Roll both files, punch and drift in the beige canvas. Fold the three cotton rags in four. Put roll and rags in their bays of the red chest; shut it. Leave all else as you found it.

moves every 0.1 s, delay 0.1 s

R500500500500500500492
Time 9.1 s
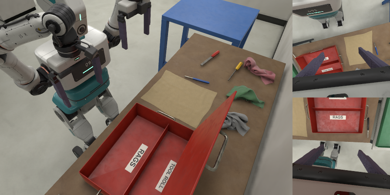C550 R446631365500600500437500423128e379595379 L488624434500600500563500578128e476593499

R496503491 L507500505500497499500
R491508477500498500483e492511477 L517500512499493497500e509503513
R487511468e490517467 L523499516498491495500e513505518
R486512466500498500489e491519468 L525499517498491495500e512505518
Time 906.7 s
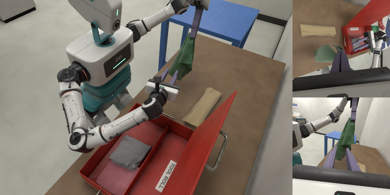C550 R529655420535518592593500464032e439674343 L552630450483584448456446428003e546630531

hold
hold
hold
hold
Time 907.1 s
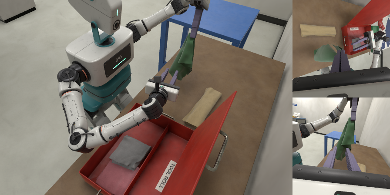C550 R529655420535518592593500464032e439674343 L552630450483584448456446428003e546630531

hold
hold
R499499499500496500500 L495500498500506500500
R498499498499492500500 L490501496500512500500
R498499497498491500500 L488503494501514500500
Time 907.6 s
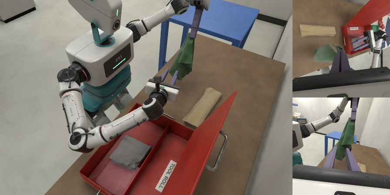C550 R529655420533518593594500466032e440674343 L551630449481584449453446430003e546630530

R498499497497491500500 L487503494500514500500
R498498497497491500500e518497509 L485502493500514500500
R498498496498491500500 L485503493500514500500e500498489
R499499495498491500500 L484503492500514500500
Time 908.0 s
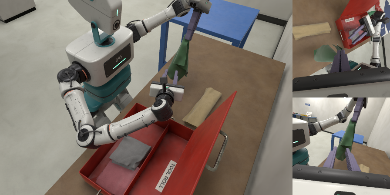C550 R528654418520521596598499480032e447673346 L545631447471584454440447441003e547631524

R498499496497492500497 L483502492500513500500
R498498496497492500497 L483502492500513500500
R498499495498491501497 L484503493500514500500
R499499496498491501500 L486503494500514500500
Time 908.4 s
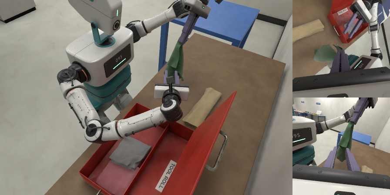C550 R527653416507525597600499493029e454669350 L538632443462584461429447455003e547630518

R499499497498492500500 L487502494500514501500e499498487
R498499497497492500500 L489501495500513500500e497494489
R497499497497491500500 L490501496500513500500e494489494
R498499498498491500500 L493502498500514500500e490483497
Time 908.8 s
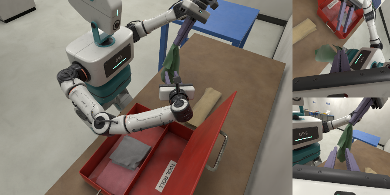C550 R526653414494528596600500506029e462664356 L532633441455584470421447471003e547629512

R498500499498492500500 L496501500499513500500e488481499
R498501501498495500500 L498500500499507500500e493488499
R498501503
R499502505
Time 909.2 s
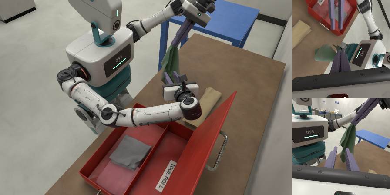C550 R525653414484530594599500517029e468660362 L530634440450584478417446484003e543622511

R499503506
R499502506
R499501505
R500501503
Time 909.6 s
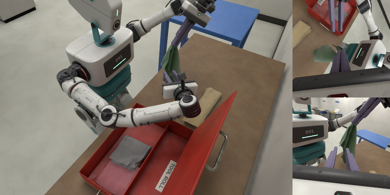C550 R525654416483531594598500518029e467661361 L530634440450584478417446485003e543622512

hold
hold
hold
hold
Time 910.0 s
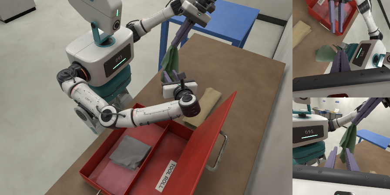C550 R525654417483531594598500518029e467662361 L530634440450584478417446485003e543622512

hold
hold
hold
hold
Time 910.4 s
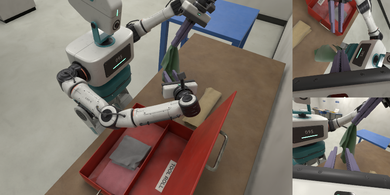C550 R525654417483531594598500518029e467662361 L530634440450584478417446485003e543622512

hold
hold
hold
hold
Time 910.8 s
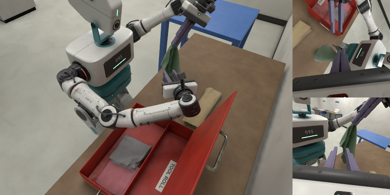C550 R525654417483531594598500518029e467662361 L530634440450584478417446485003e543622512

hold
hold
hold
hold
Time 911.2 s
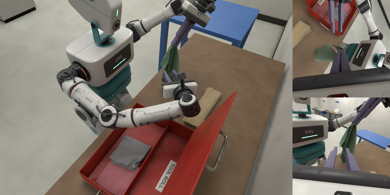C550 R525654417483531594598500518029e467662361 L530634440450584478417446485003e543622512

hold
hold
hold
hold
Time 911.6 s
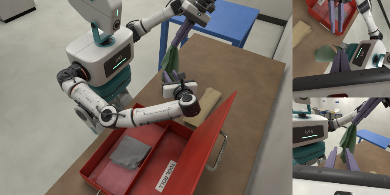C550 R525654417483531594598500518029e467662361 L530634440450584478417446485003e543622512

hold
R499501505499502507500
R498503511498504513500
R497505514497505515500
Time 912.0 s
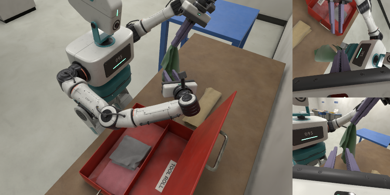C550 R524654419483531594599507516029e467662361 L530634440450584478417446485003e543622512

R497505515497505516497
R497504516497506516500
R497505516498505514500
R497505516499503508500
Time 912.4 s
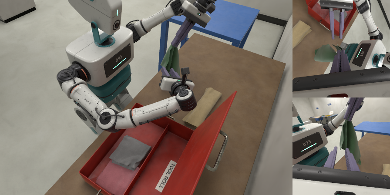C550 R523657426484531594595531507027e465664359 L530634440450584478417446485003e543622512

R497505516500501503500
R496505516
R496505516
R497505514
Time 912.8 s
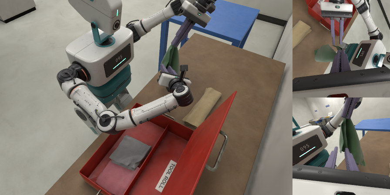C550 R522659433483530594593536505026e464667359 L530634440450584478417446485003e543622512

R498504511e503509503
R499502506
hold
hold
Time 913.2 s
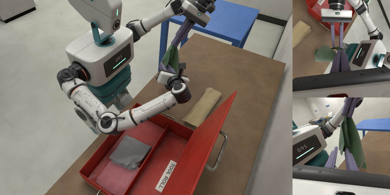C550 R521660437483530594593536505026e465670359 L530634440450584478417446485003e543622512

hold
hold
hold
hold
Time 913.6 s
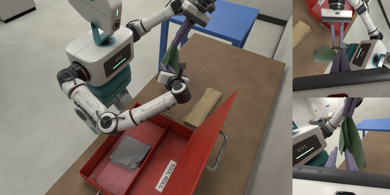C550 R521660437483530594593536505026e465670359 L530634440450584478417446485003e543622512

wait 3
R500500501500500500494
R499501503500500500489
R499501503
R500501502
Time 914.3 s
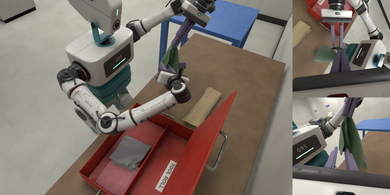C550 R521660437483530594593536505026e465670359 L530634440450584478417446485003e543622512

hold
R500500501500500500493
hold
hold
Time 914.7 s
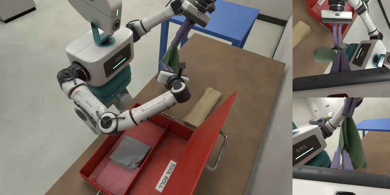C550 R521661438483530594593536505007e465671359 L530634440450584478417446485003e543622512

hold
R500500500500500500497
hold
R500500500500500500505
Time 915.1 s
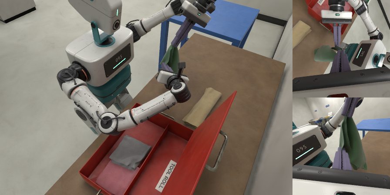C550 R521661438483530594593536505002e465671359 L530634440450584478417446485003e543622512

hold
R499500500500500500495
hold
hold
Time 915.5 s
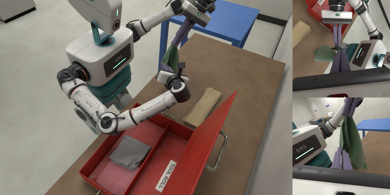C550 R520661438483530594593536505004e465671359 L530634440450584478417446485003e543622512

hold
hold
hold
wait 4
R502497498494503498500 L503499502501496501500
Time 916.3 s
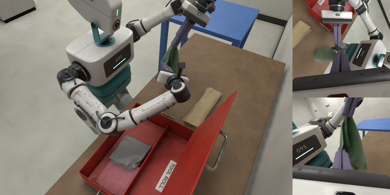C550 R520661438484530594593536505002e465671359 L530634440450584478417446485003e543622512

R503493496488505496500 L507499503502491503500
R503489495486506496500 L510499505502489504500
R503488495486507496500 L511500505502489504500
R504487494486507496500 L512499505502489504500
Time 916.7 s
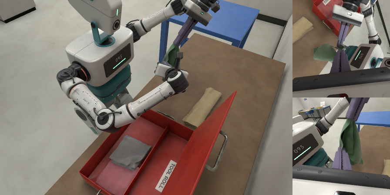C550 R522657436492546588595531492002e464663358 L533634442449582474422443472003e544623514

R504486493486506496500 L512499505503489504500
R504485493486506495500 L512499506503489504500
R504485494486507495500 L512500505502489503500e499500510
R504485494486507496500 L511499504502488503500e498499511
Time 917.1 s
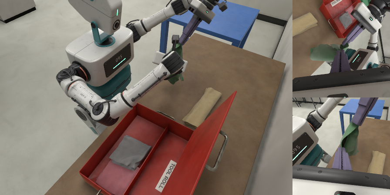C550 R523651433504564576595521477002e462650358 L539633444449580468432440458003e545624518

R504485494486506496500 L509499503502489504500e499501509
R504485494486506495500 L508500502502491504500
R505485494485507495500e494468512 L508500502501492503500
R505484494485507496500e495467516 L507500502501492503500
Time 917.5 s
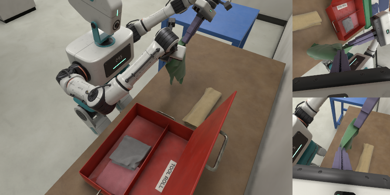C550 R525644431516579560593508465002e461637362 L543633445450578463443438446003e544625522

R505483495485507495500e496470517 L507500502501493503500
R506484494485507495500e496473518 L508500502501493503500
R506484493485507495500e495474520 L507501502502492504500
R505483493486507495500e495476520 L507501502502492503500
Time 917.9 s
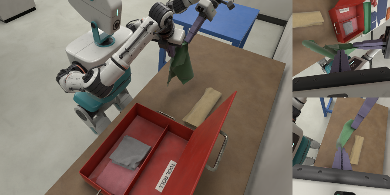C550 R528638429525588541590495456002e459623370 L545633446451576459451436441003e545625524

R504483493485507495500e495477522 L507501501502493503500
R504484492485506495500e495478523 L507501501502493503500
R504484492485506496500e495481523 L507502501502492502500
R504484493486507496500e496482523 L506502501502491502500
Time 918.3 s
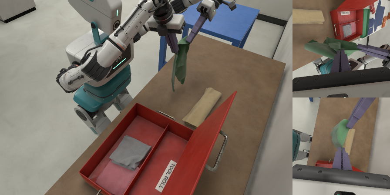C550 R531630426535592515583476450002e457613380 L547633445450573454463434435003e545626526

R504484493486507495500 L506502501503492502500
R504484493486506495500 L506502500503492503500
R505484493486506495500 L505503498503492503500
R506485494486507495500 L505503499503491502500
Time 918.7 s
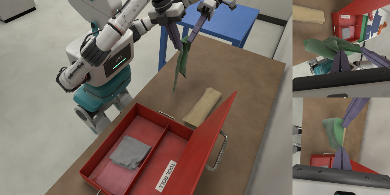C550 R533625424542590491576460449002e456607391 L548632444452571449474433431003e545627528

R505485495486507495500 L504503500504491502500
R504486494486507495500 L504503500504492502500
R503488494487506495500 L504503500503493502500
R501492495492504497500 L504504500503495501500
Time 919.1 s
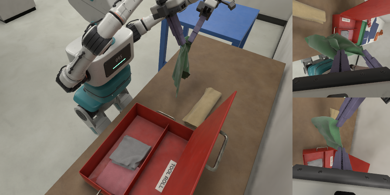C550 R536620423545583469568445452002e456603402 L548631442454570445486433427003e544627530

R499495496497502499500
hold
hold
hold
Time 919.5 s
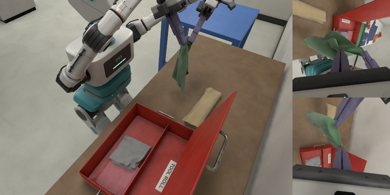C550 R537619423546581464567442453002e456603406 L548631442455570444488433426003e544627531

hold
hold
hold
hold
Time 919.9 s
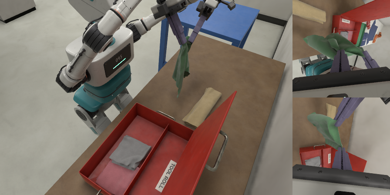C550 R537619423546581464567442453002e456603406 L548631442455570444488433426003e544627531

hold
hold
hold
hold
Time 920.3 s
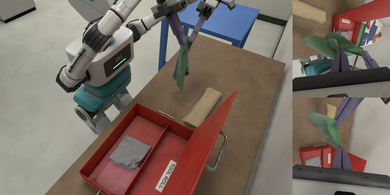C550 R537619423546581464567442453002e456603406 L548631442455570444488433426003e544627531

hold
hold
hold
hold
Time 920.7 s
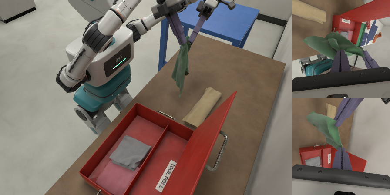C550 R537619423546581464567442453002e456603406 L548631442455570444488433426003e544627531

hold
hold
hold
hold
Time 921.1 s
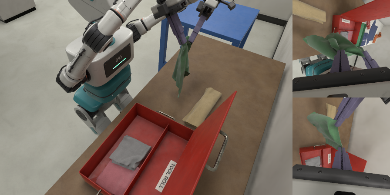C550 R537619423546581464567442453002e456603406 L548631442455570444488433426003e544627531

hold
hold
hold
hold
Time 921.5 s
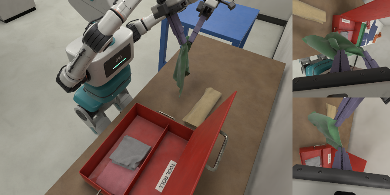C550 R537619423546581464567442453002e456603406 L548631442455570444488433426003e544627531

hold
hold
hold
hold
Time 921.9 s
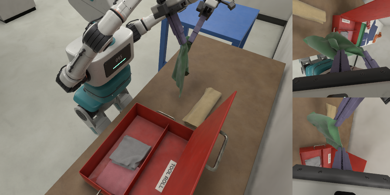C550 R537619423546581464567442453002e456603406 L548631442455570444488433426003e544627531

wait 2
L503505502502499499510
L502504501502499499521
L501503501
L502502501503499499524
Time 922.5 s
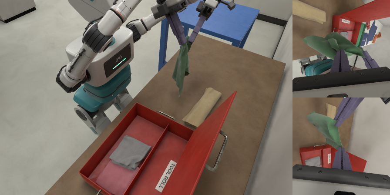C550 R537619423546581463566442453002e456603406 L548631442455569444489433427003e544627531

L505498505504497502500
L507493509505494505500
L511491515505492506503e496493500
L514491518505492506505e495493500
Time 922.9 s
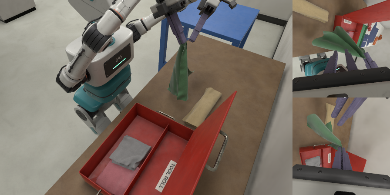C550 R536618422546581463566441453002e456602405 L550630444455571445495437423027e544626530

L514492518505492506500
L513494516505493506500
L510499513504493508500
L507505510503494511500
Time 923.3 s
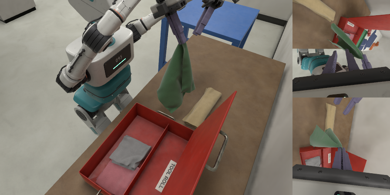C550 R536618422546581464566442453002e456603406 L556626452455570445510443419032e542624529

L506510508502494512500
L506514507501494512500
L505519507501494512500
L505522507502494513500
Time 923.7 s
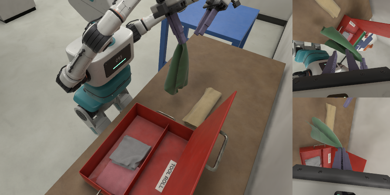C550 R536618422546581464566442453002e456603406 L559630456449564442528449419032e544629533

L505524506502495512500
R500500500 L505525504501495512500
L503526504501494512500e505526515
L503526503502494512500e503527514
